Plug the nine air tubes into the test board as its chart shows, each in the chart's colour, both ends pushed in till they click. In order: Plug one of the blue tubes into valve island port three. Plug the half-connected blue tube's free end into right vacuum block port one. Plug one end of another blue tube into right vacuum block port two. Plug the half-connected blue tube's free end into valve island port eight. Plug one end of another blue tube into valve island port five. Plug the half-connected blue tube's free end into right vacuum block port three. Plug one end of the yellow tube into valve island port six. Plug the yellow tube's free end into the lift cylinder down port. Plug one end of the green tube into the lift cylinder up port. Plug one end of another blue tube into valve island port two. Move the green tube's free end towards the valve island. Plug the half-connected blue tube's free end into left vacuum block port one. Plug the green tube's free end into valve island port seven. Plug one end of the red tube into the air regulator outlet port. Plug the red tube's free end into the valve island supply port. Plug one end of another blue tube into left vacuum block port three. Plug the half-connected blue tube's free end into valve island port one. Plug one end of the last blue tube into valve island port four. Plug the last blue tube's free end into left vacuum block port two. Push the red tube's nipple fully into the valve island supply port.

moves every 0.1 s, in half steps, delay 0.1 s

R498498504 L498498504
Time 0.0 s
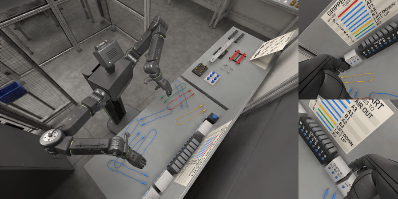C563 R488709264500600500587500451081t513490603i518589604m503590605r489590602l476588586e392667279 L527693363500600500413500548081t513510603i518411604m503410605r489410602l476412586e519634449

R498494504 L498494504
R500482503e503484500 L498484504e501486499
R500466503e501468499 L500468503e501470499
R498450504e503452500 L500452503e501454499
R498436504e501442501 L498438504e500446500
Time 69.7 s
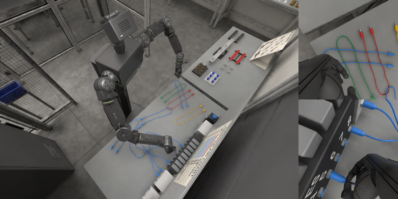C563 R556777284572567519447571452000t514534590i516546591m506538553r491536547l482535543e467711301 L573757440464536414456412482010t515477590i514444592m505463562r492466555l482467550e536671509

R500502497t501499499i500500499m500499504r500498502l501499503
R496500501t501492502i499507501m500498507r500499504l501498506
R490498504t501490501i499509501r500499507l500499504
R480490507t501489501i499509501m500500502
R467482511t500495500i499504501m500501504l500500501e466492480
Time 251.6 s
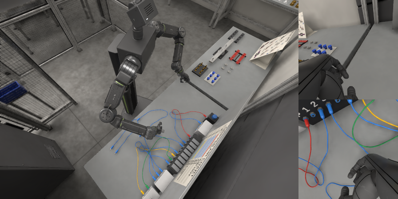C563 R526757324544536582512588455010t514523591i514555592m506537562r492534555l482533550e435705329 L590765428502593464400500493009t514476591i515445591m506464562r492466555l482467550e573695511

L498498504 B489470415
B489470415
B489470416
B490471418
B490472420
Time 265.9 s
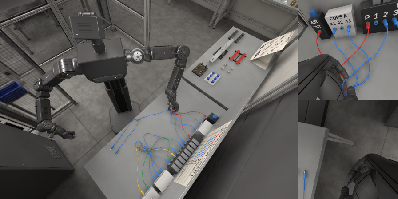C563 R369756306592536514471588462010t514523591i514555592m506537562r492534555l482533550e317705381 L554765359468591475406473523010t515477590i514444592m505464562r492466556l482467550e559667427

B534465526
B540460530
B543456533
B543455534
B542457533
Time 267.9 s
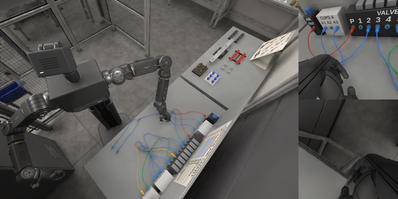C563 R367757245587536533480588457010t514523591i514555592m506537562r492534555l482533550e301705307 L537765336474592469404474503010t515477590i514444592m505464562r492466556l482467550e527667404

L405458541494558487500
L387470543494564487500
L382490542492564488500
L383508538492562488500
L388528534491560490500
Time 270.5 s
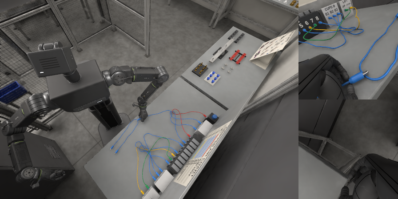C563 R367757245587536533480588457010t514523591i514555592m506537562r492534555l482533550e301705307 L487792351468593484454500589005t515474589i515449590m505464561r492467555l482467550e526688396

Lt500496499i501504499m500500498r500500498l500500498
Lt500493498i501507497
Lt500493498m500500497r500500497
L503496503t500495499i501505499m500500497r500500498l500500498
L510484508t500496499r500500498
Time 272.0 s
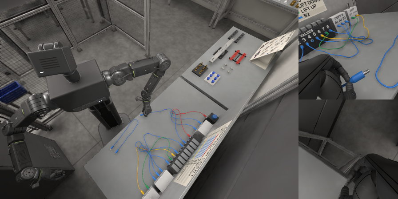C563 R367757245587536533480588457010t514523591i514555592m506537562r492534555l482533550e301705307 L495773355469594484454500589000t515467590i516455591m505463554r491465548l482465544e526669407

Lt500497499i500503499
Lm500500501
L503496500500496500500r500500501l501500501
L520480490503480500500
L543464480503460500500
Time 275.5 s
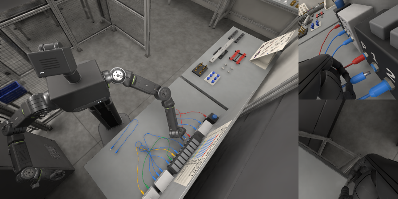C563 R367757244587536533480588457010t514523591i514555592m506537562r492534555l482533550e301705307 L574778311512597478434491425000t514468590i516455592m505463554r492465548l482465544e527693361

L506496497502486517500
L504496496500486518500
L506496495501488516500
L507496493
L510498491
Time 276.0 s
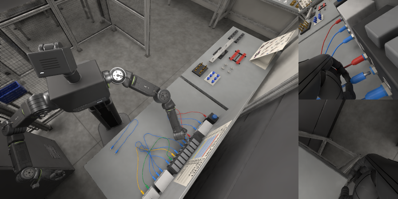C563 R367757244587536533480588457010t514523591i514555592m506537562r492534555l482533550e301705307 L575778310503598480442485420000t514468590i516455592m505463554r492465548l482465544e525694356

L512498489
L513498488
L516498485t501495498
L518498481t502494497i501506497
L518498481t502493497i501507496m500500499r500499499l500500499
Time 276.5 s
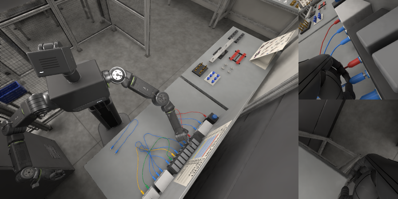C563 R367757245587536533480588457010t514523591i514555592m506537562r492534555l482533550e301705307 L578778308502598480443485419000t513467590i516454592m505463554r492465548l482465544e523695351

L515500481
L512500486t505492496i501509495
Li501510494
hold
Lm500499499
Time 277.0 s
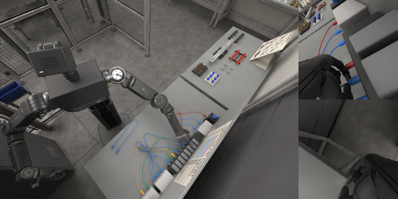C563 R367757245587536533480588457010t514523591i514555592m506537562r492534555l482533550e301705307 L579778307502598480443485419000t510467590i518454593m505463553r492464547l481465543e521696347

hold
R510500508494496505500 L506500492t505493496i498509494m500500501
R520498525485486513500 L502500496t504499499i496501497m500501504r500502502l501501503
R528496542476478521500 L497498500t504507500i495494498m500502507r500503504l501503504
R534494553470472524500 L494496505t504510501i495491498m500500506r500501504l500501504e515486519
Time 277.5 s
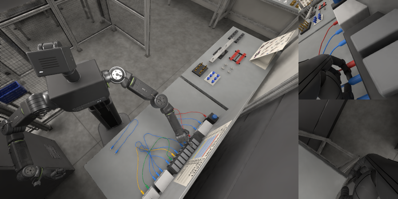C563 R368757247584541535478585452010t514523591i514555592m506537562r492534555l482533550e300704308 L579778307503598480443485419000t511468590i518453592m505463555r492465549l482466545e521696347

R534492558466470525500 L489488512t503510501i497492499m500500505r500500503
R532492562463470522500 L485476519500502500500t501505500m500500504r500500502l500500501
R531492567464470519500 L479464524499506499500i499499501m500500502r500500502l500500501
R531494567464470519500 L473454524500514497500t500499500l500500501
R527494554471476516500 L462448524499526496500i500501500r500500502l500500501
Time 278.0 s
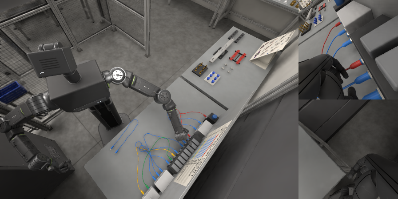C563 R375757259568563538477567429010t514523591i514555592m506537562r492534555l482533550e297700312 L576774309503598480441485420011t515477590i514444592m505463562r492466553l482467548e526692354

R520496534481484509500 L449446522499538493500l501500501
L430450521498550491500r500500502l501500502
L408456518496558490500
R497500503 L393466516495566488500
L382474513492572488500
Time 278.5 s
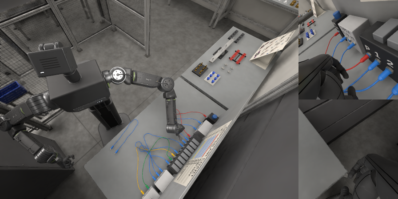C563 R378757264560571537481558421010t514523591i514555592m506537562r492534555l482533550e297700314 L564764313503598478419489442010t515476591i514444591m505463562r492466556l482467550e531684372

L376484509491574487500
L374492509489576488500
L374498506488576489500
L374506504486576491500
L378514502486576494500
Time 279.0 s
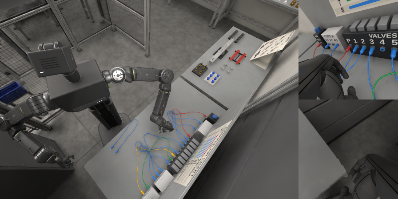C563 R377757264561571537481558421010t514523591i514555592m506537562r492534555l482533550e296700314 L540762314499596471401496490010t515476591i514444591m505463562r492466556l482467550e531679386

L384524503486574494500
L408524502487560495500e497506511
L440518503
L472508501496518501500
hold
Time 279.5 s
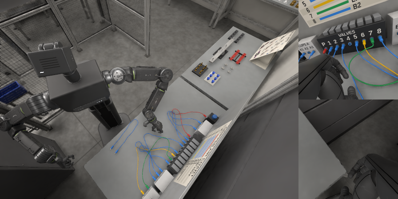C563 R377757264561571537481558421010t514523591i514555592m506537562r492534555l482533550e296700314 L521765314490594466405501531010t515476591i514444591m505463562r492466556l482467550e530680390

hold
hold
hold
B500499494
B499496482
B498493470
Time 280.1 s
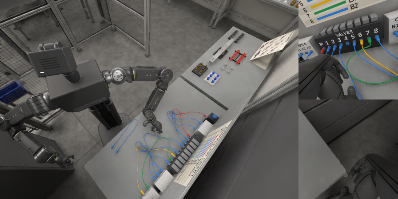C563 R377757264561571536480558421010t514523591i514555592m506537562r492534555l482533550e296700315 L520766314488593466406500533010t515476591i514444591m505463562r492466556l482467550e530680390

B498491459
B498489448
L496498501 B497487439
B496486432
B496485427
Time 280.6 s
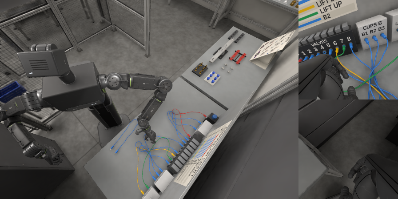C563 R355757269566571526467558425010t514523591i514555592m506537562r492534555l482533550e284700332 L504766293483593469412500548010t515476591i514444591m505463562r492466556l482467550e527680367

B496484424
B496483423
B496484424
B496485428
B496486433
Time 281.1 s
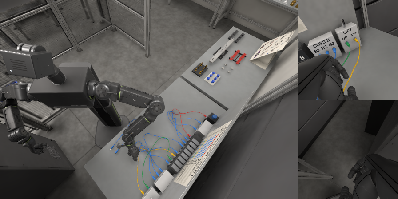C563 R321757285571571506448558437010t514523591i514555592m506537562r492534555l482533550e270700365 L471766267475593475429500571010t515476591i514444591m505463562r492466556l482467550e514680331

B497487440
B497489450
B498492461
B499494472
B499497484
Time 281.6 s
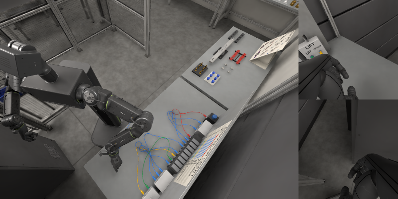C563 R299757303570570491436558450010t514523591i514555592m506537562r492534555l482533550e267700392 L442766254470594481446500584010t515476591i514444591m505463562r492466556l482467550e498680307

hold
hold
hold
hold
hold
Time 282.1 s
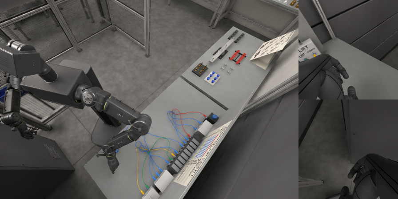C563 R297757305570571489434558451010t514523591i514555592m506537562r492534555l482533550e267700395 L439766252470593481448500585010t515476591i514444591m505463562r492466556l482467550e495680304

hold
L509502546500496500500
L520506590500490500500
L525518623500482500500
L526530633500474500500
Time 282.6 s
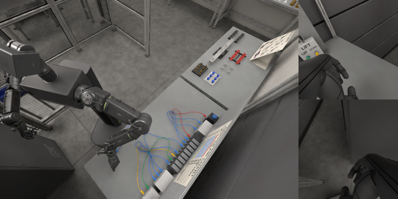C563 R297757305570571489434558451010t514523591i514555592m506537562r492534555l482533550e267700395 L440766258470594481446500584010t515476591i514444591m505463562r492466556l482467550e496679306

L522546626500464500500
L520554611499460501500
L513556583500462500500e484566515
L504550555500468500500e490568539
L501544537500474500500e495570572
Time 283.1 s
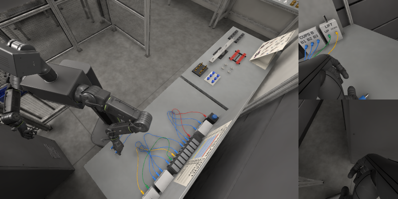C563 R297757305570571489434558451010t514523591i514555592m506537562r492534555l482533550e267700395 L445775281475593474429500570010t515476591i514444591m505463562r492466556l482467550e496687310

L503540530500476500500e498568596
L512532525500480500500e498552588
Le500530559
hold
hold
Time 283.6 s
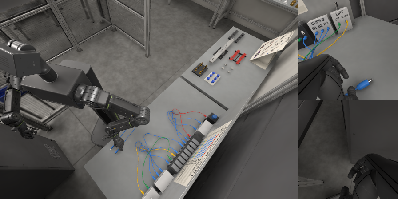C563 R297757305570571489434558451010t514523591i514555592m506537562r492534555l482533550e267700395 L445782287479593471419500558010t515476591i514444591m505463562r492466556l482467550e495699324

hold
hold
L494516497500498500500t500497500i501503500
L492532491500496500500t500498499i501502499r500500499l500500499e482536522
L491542490t500499500i500502500e477544531
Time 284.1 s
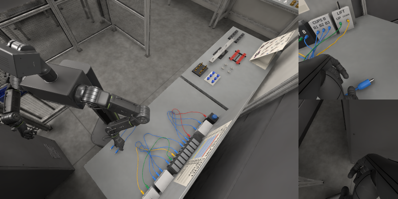C563 R297757305570571489434558451010t514523591i514555592m506537562r492534555l482533550e267700395 L446783287479593471418500557009t515476591i515445591m505463562r492466556l482467550e495700326

L493540493t500500499i500501499e478540536
L497534497t500496498i500504498m500500498r500500498l500500499e482532530
L499530499t500501500i500501500m500500501r500500501l500500501e485526525
L501520501t500498500i500503500m500500499r499500500l500501500
Lt500501502i500499502m500500501r500500501l500500501
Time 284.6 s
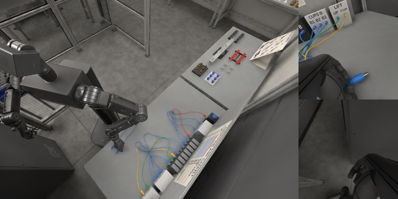C563 R297757305570571489434558451010t514523591i514555592m506537562r492534555l482533550e267700395 L444791285480593470417500556004t515473589i515449590m505463561r492466554l482467549e491707332

Lt500499500i500501500
Lt500496499i501504499m500500498r500500498l500499498
Lt500493497i501506497l501500498
Lt500493498i501506498m500500497r500500497l501500498
L501500501t500494499i501505499m500500497l501500498
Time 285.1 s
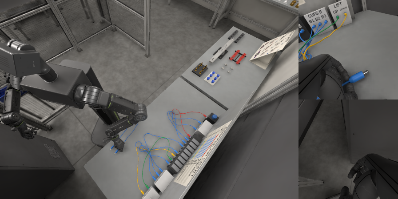C563 R297757305570571489434558451010t514523591i514555592m506537562r492534555l482533550e267700395 L444792285480593470417500556000t516470588i516452589m505463560r492466554l482467548e490708333

L504488507r500500498e504494510
L512476516t500495499i501504499m500500497r500500498l500500498e512484522
L521468532r500500498l500500498e520472534
L530460543t500498499i500503499m500500498r500500498e525460542
L526442538499500499500m500500498r500500498l500499498e528452540
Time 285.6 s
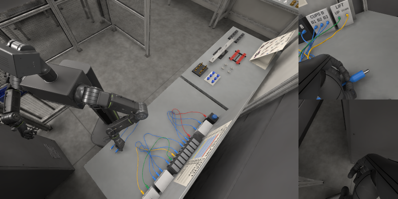C563 R297757305570571489434558451010t514523591i514555592m506537562r492534555l482533550e267700395 L446789287480593471417500556000t516467589i517454590m505463556r492466551l482467546e492706335

L517428525t499497499m500499498r500499498e527450532
L508440512t500496498i500504498e517464519
Lt500495498i500505498m500499499l500499499
L500486500t500494497i501506497r499499499
Lt500495498i501505498
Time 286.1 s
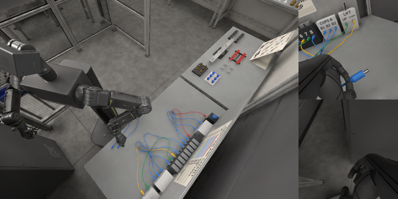C563 R297757305570571489434558451010t514523591i514555592m506537562r492534555l482533550e267700395 L449778292480593470417500556000t515467589i516454590m505462553r492465548l482465544e497697341

Lt500497499i501503499
hold
L519494488503492503500i500503499m500501501l500500501e504490502
L553482463507478507500r500500501e513470496
L585472442509466510500l500501501e520454501
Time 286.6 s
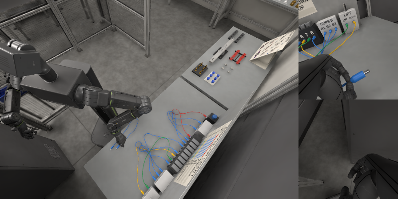C563 R297757305570571489434558451010t514523591i514555592m506537562r492534555l482533550e267700395 L450778292480593470417500555000t515467590i516454591m505462553r491465548l482465543e497697341

L605466434511458512500m500500501e522448512
L616464441509456513500t500496498i501504498e514456533
L624462455506454513500t500495498i501505498m500499500r500499499l501500499e503474560
L630464474505454512500t500494497i501506497m500499499e490494584
L638464491505452509500t500493496l500499499e477514597
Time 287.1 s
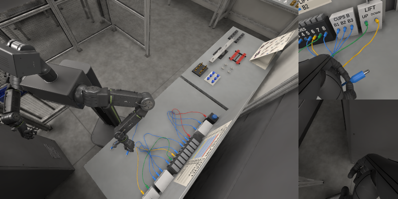C563 R297757305570571489434558451010t514523591i514555592m506537562r492534555l482533550e267700395 L470772280480594471406489531000t515467590i516455591m505463554r491465548l482466544e500688345

L640468508504452507500t501492496i502507496m500500499r500500499e463534596
L639472520503450506500i502508496e452550590
L637478529504450504500e444562578
L634484538503448503500t499491495e449558554
L629490547504448502500
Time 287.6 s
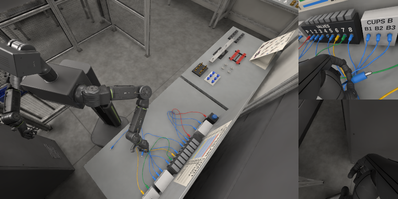C563 R297756305570571489434558451010t514523591i514555592m506537562r492534555l482533550e267700395 L498765280484593468402482498000t517467591i521456592m505462553r491464547l481465543e494694363

L625496552504448499500i496506496
L623500553506450497500
L621504553506450495500
L618512550507450493500i500508495e505508476
L615520547509450492500e516502461
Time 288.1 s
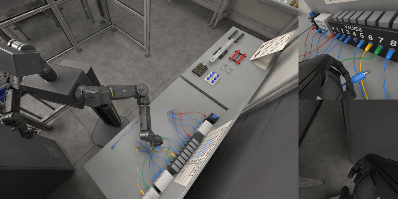C563 R297757305570571489434558451010t514523591i514555592m506537562r492534555l482533550e267700395 L524764290495594467409482463000t515467590i517455592m505462553r491464547l481465543e489699367

L611532537510450493500e523502442
L606542525510452493500e521510427
L593548510510458493500
L577548495507468493500
L559544485506478495500
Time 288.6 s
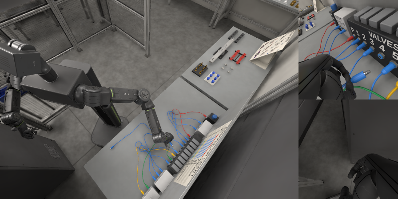C563 R297756305570571489434558451010t514523591i514555592m506537562r492534555l482533550e267700395 L547771297508596473426488434000t515467590i517455592m505462553r491464547l481465543e493700356

L545536478
L531526480
L518514487
hold
Lt500492496i500507496
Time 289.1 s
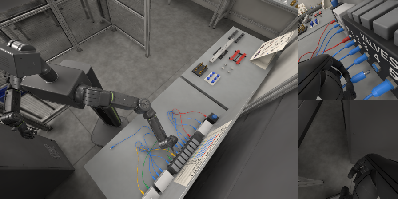C563 R297757305570571489434558451010t514523591i514555592m506537562r492534555l482533550e267700395 L557778293512596476432491427000t515467590i517455592m505462553r491464547l481465543e493704342

Lt500495498i500504498
Lt500496498
Li501504498m500500501r500500501
Ll501501501
hold
